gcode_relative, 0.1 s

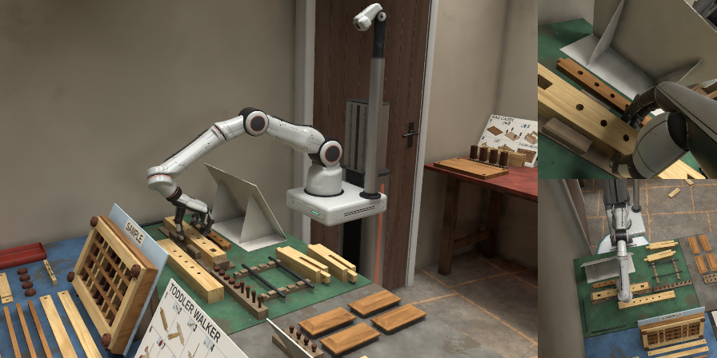R 619 -123 817, 1 0 -100, -100 -1 -1, 60, tips 22 26 177, 34 107 178, 9 107 178, -15 60 80, -31 59 73. Base. Camera 1351 1583 1595, -52 -81 -29, -84 54 0

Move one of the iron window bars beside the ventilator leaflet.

G91 G1 X-1.0 Y-0.8 Z18.7 A0.5 B-0.1 C2.0 S66.4
M100 (index) 0.1 -2.2 0.0
M100 (ring) 1.1 -3.8 2.8
M100 (little) -0.2 0.6 -1.4
